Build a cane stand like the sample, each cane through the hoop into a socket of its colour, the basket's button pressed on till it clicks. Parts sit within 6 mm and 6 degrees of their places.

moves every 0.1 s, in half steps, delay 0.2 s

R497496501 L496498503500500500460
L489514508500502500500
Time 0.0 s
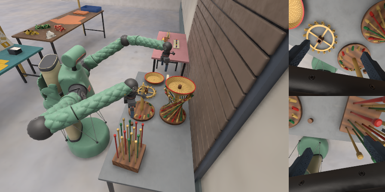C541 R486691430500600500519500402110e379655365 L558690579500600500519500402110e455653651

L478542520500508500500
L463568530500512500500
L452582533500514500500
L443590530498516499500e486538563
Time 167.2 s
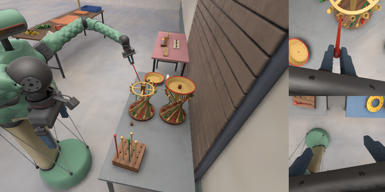C541 R434607326500600500508500400110e320572273 L483676562533594489414525456015e359610640

L542580461
L534570466e568510466
L526552473e557506470
L516530484e538508480
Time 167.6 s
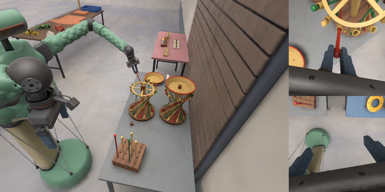C541 R434607326500600500508500400110e320572273 L492695553532594489414524456015e374613634

L506512494e522510489
hold
L496496503
hold
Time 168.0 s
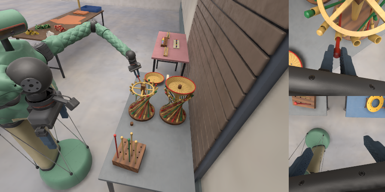C541 R434607326500600500508500400110e320572273 L496701550533594489414525456015e381614631

hold
hold
L499496502
hold
L499496502
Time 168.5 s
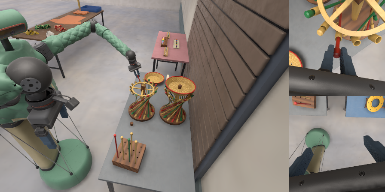C541 R434607326500600500508500400110e320572273 L496701550533594489414525456015e381614631

hold
hold
L505510496
L509524491498500499500
L514532487
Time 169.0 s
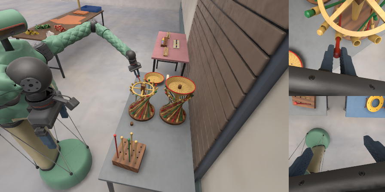C541 R434607326500600500508500400110e320572273 L496701550533594489414525456015e381614630

L514528487498500499513
L507516492
hold
hold
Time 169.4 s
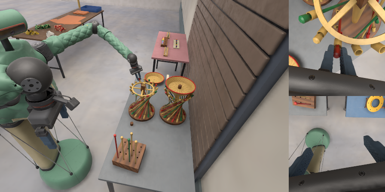C541 R434607326500600500508500400110e320572273 L500707547533594488414525456018e386617628

L494494503
L486478509503502499500
L477460508503504499500e488482505
L470456484505512498500
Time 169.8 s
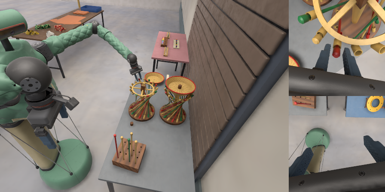C541 R434607326500600500508500400110e320572273 L499707547533594488414525456028e386617628

L467462448510522499500
L464466419512528499500
L464466403513534498500e542474468
L462468398513536498500e549468460
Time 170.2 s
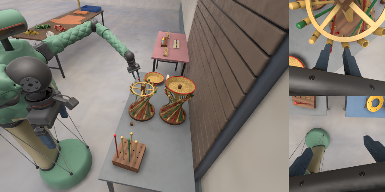C541 R434607326500600500508500400110e320572273 L493699540533594490410528468028e384613629

L461468399513536498500e551468457
L460468401513536498500e553470453
L459466398513538498500e555470448
L460466401513536498500e558472443
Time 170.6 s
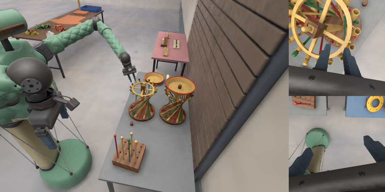C541 R434607326500600500508500400110e320572273 L486693521532594490405531491028e392606622

L461468399514536496500e558468438
L466468400514536496500e559466432
L467472400513536498500e559470429
L472472401513536498500e560472423
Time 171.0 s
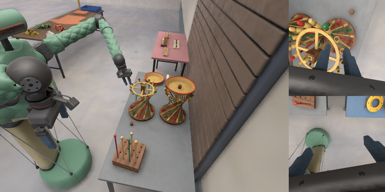C541 R434607326500600500508500400110e320572273 L477686496532594491409533524028e402599611

L478478402513536498500e559470416
L487480402513536498500
L494482401513536498500
L500486400513536498500e560488403
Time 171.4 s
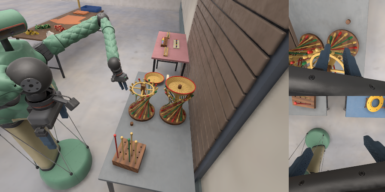C541 R434607326500600500508500400110e320572273 L472681474531595492420531551028e414591595

L506490401513534498500e555488398
L514494398514536496500e554492393
L519498401514536496500e551500393
L525500400514538496500e548506390
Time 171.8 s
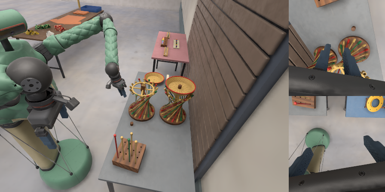C541 R434607326500600500508500400110e320572273 L472679452531595494437525574028e425586575

L528502402511536497500e543512391
L529502400511536497500
L529500400514536496500
L529502400514536496500
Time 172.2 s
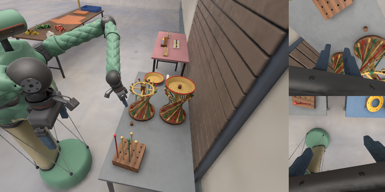C541 R434607326500600500508500400110e320572273 L478679430531595495460518590028e434586553

L528502402511536497500e526522389
L529502400511536497500
L527504403514536496500
L525514411512532495500
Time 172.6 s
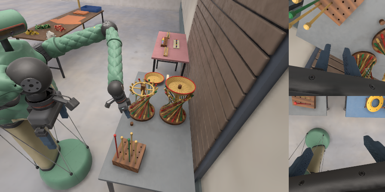C541 R434607326500600500508500400110e320571273 L485680407532595496487509599028e439588530

L521524423509528496500
L513532450505518498500
L506532481501508498500
L501518498
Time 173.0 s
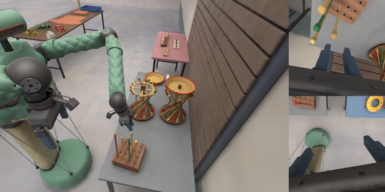C541 R434607326500600500508500400110e320571274 L490685388533594497510500600028e442594510

hold
hold
hold
L497520501
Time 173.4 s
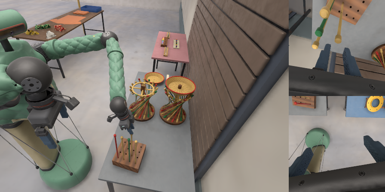C541 R434607326500600500508500400110e320571274 L491689387533594496512500599028e443597507

L497542501
L497546501502500501500
L496534503
L495518502
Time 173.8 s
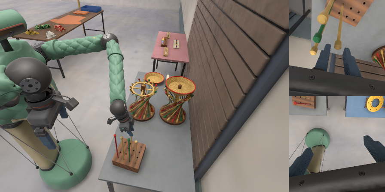C541 R434607326500600500508500400110e320571273 L491695387533594496511500599028e443600506

hold
L496496503
L496496503500502500480
hold
